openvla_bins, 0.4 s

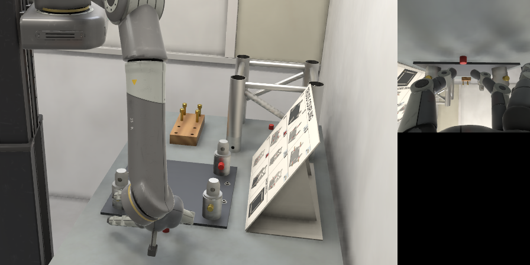R -82 205 1320, 6 27 96, -99 -13 10, 31, tips 0 -29 176, 30 125 157, 0 26 178, -30 124 157. Base. Camera 775, 4 -91 -41

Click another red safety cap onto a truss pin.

128 132 130 128 128 128 52 128 128 128 128 128 128 128 128 128 128 128 128 128 128 128
